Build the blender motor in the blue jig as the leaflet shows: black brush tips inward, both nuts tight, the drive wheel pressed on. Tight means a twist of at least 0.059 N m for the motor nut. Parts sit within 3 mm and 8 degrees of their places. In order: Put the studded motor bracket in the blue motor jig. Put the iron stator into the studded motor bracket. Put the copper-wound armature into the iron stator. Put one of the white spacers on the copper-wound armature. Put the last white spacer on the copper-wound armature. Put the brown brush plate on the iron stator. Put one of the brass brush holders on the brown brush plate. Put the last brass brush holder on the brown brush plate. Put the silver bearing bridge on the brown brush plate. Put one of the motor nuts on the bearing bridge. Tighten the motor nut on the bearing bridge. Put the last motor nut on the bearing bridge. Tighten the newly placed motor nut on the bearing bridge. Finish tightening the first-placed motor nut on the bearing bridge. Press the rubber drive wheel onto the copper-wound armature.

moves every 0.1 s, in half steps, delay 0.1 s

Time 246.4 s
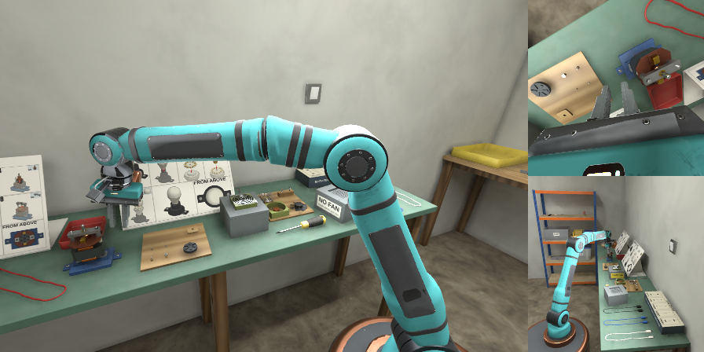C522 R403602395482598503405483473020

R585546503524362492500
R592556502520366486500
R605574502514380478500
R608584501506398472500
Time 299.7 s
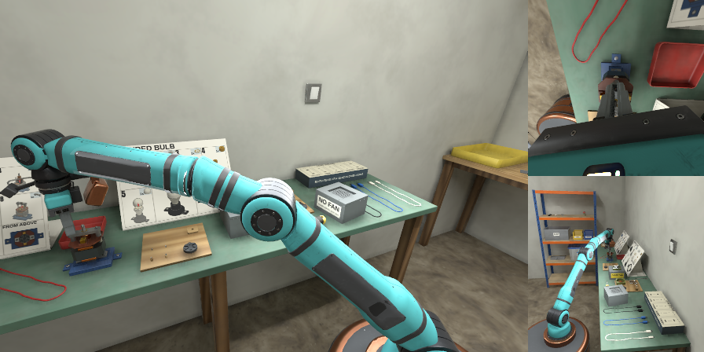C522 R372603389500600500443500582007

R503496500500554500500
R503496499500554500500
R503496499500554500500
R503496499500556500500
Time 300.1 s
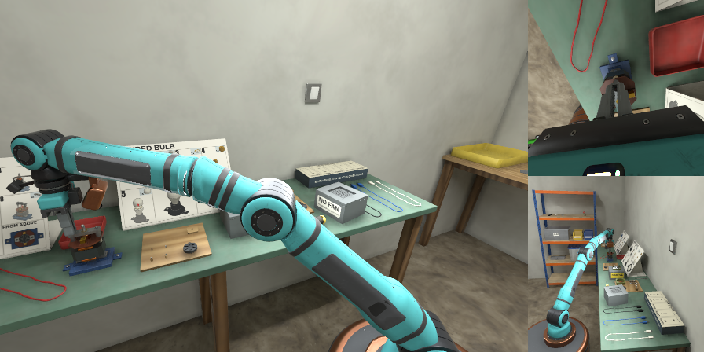C522 R372603389500600500467500594007

R504496499499552502500
R504496501499540502500
hold
hold
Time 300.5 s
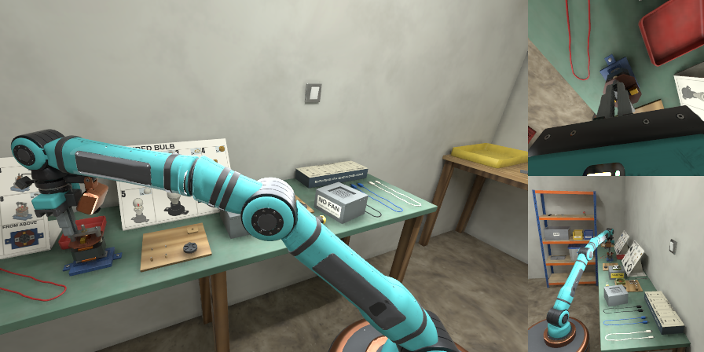C522 R372603389500600500488500599007

hold
hold
hold
R504496500500502500514
R504496500500502500508
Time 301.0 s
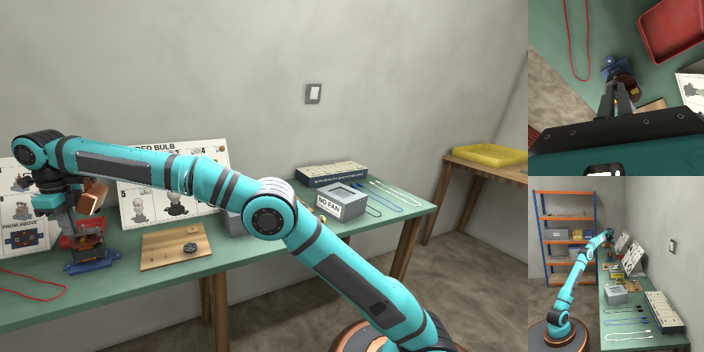C522 R372603389500600500491500600007

hold
R502498498500500500500
hold
hold
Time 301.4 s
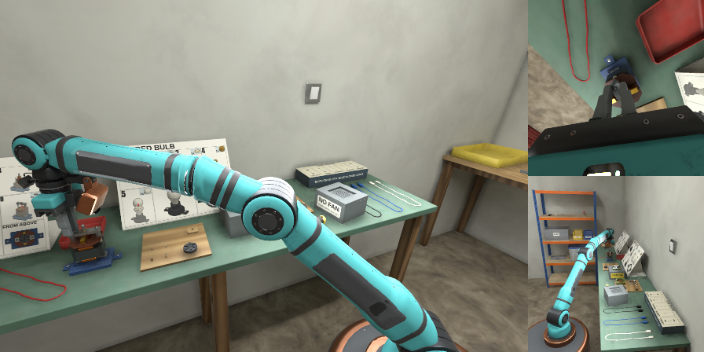C522 R372603389500600500491500600015

hold
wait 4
R504478500500498500500
R506460501500492500500
R510452503500470500500
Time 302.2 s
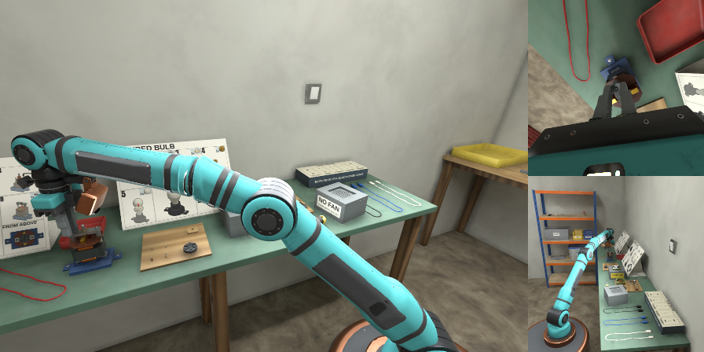C522 R372601389500600500490500600015

R516458506500444500500
R521472509500410500500
R527482509500384500500
R530490512500366500500
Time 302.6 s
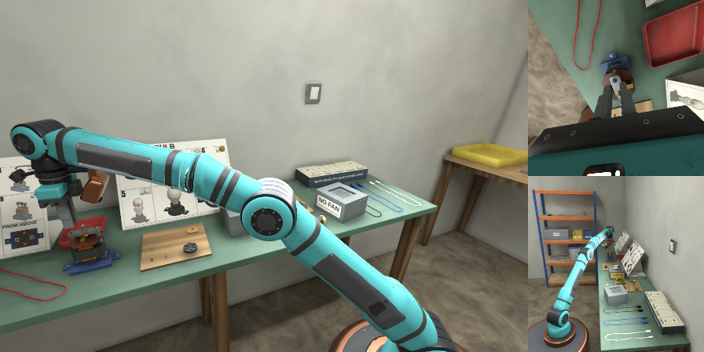C522 R374597389500600500463500593015

R532492511500356500500
R535494513500352500500
R535496514500348500500
R536494513499348503500
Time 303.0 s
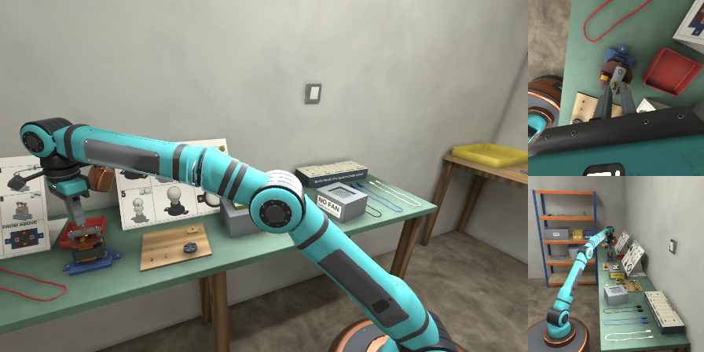C522 R378596391501600500411501545015

R535494512501350502500
R533496513500358502500
R530498511500368502500
R525508509500388500500
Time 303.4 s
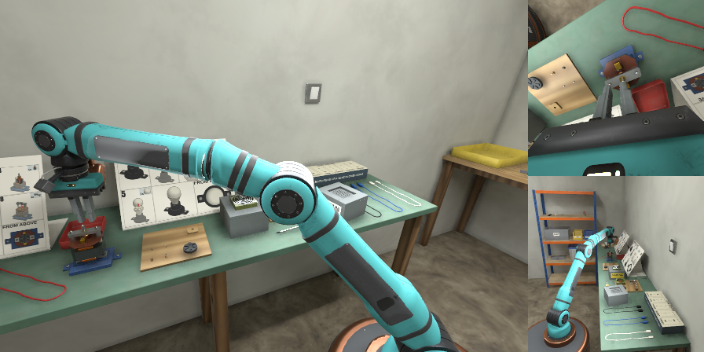C522 R383596393500600500407500464015

R522514509500412500500
R515522506500442500500
R510528503
R506528500
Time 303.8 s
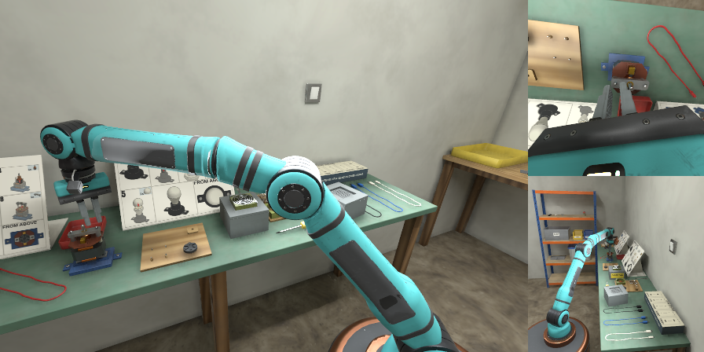C522 R385599394500600500426500432015

R504524498
R503516500
hold
hold
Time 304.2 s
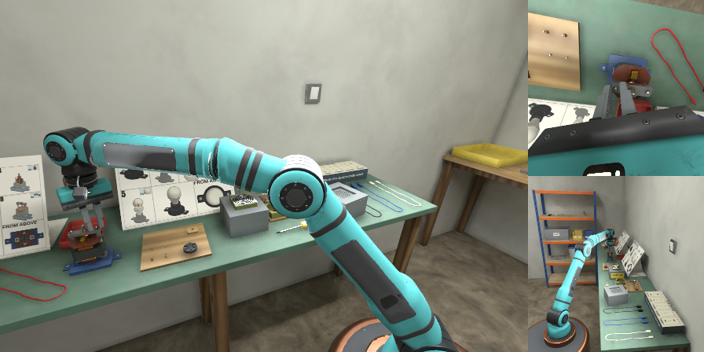C522 R385603394500600500429500430015

hold
hold
R503496500500498500485
hold
hold
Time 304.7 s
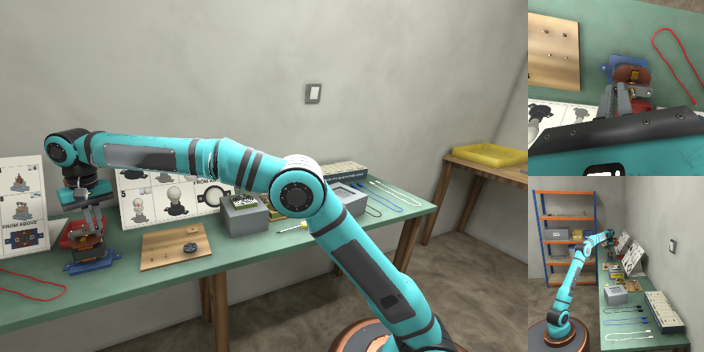C522 R385603394500600500429500429007

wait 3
R503496500500502500500
R503496500500510500500
R503496500500520500500
R503496500500528500500
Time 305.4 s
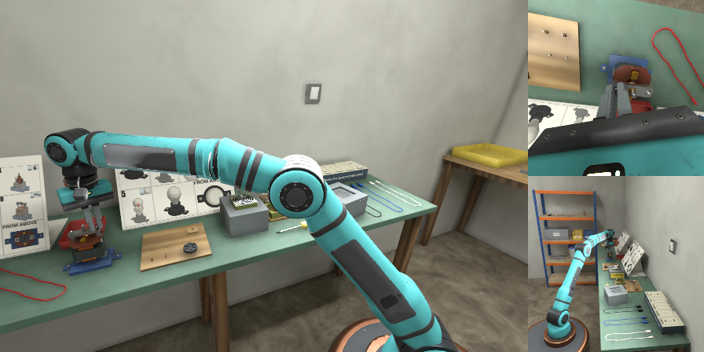C522 R385603394500600500427500432007

R503496500500532500500
R503496500500534500500
R503496500500532500500
R503496500500524500500
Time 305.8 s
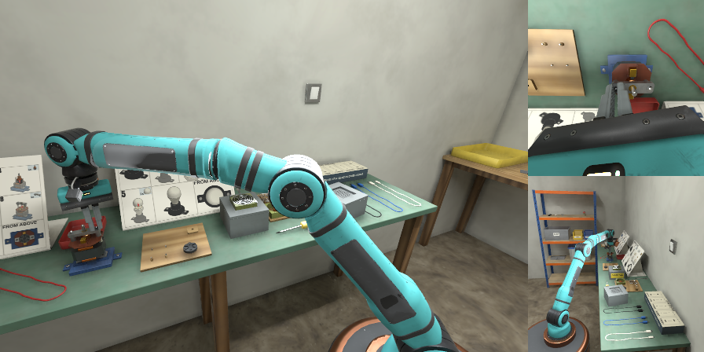C522 R385603394500600500417500445007

hold
hold
hold
hold
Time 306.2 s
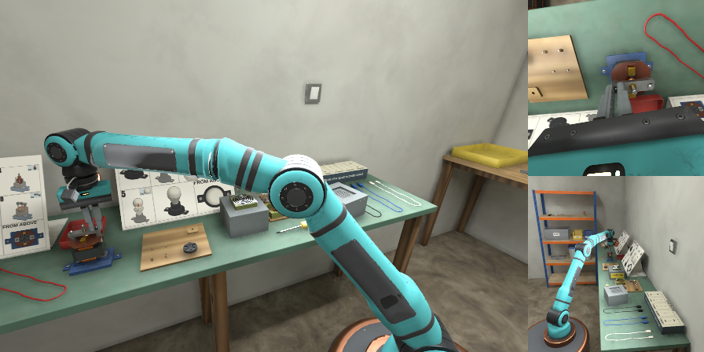C522 R385603394500600500413500450007

hold
R503496499500516500500
R503496499500532500500
R503496499500546500500
R503496499500552500500
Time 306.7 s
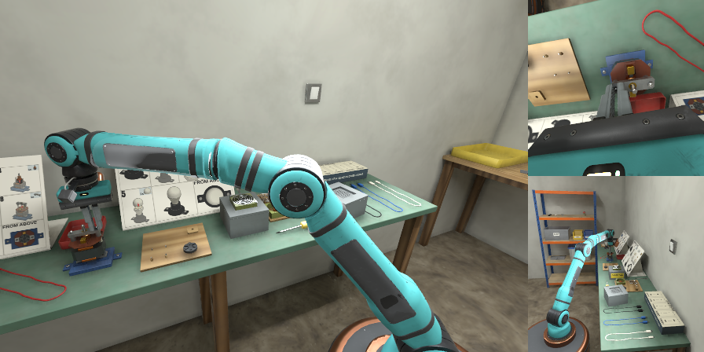C522 R385603394500600500410500457007

R503496499500554500500
R502496501500556500500
R502496501500556500500
R502496500500556500500
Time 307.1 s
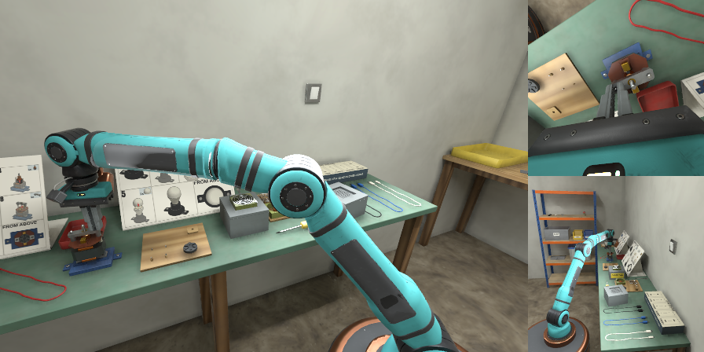C522 R385603394500600499401500484007

R502496500500554500500
R502496500500554500500
R502496500500554500500
R502496500500556500500
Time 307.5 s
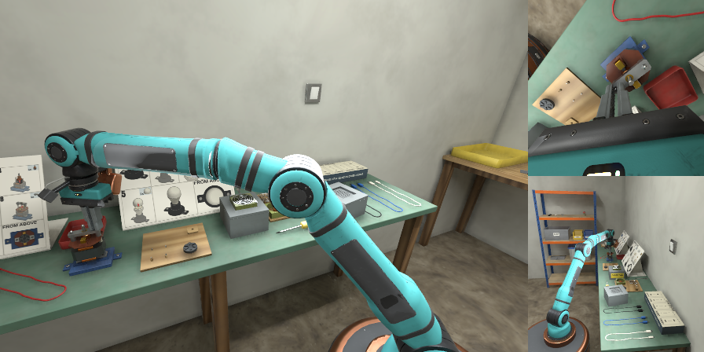C522 R385603394500600499401500516007

R502496500500556500500
R502496500500552500500
R502496499500540500500
hold
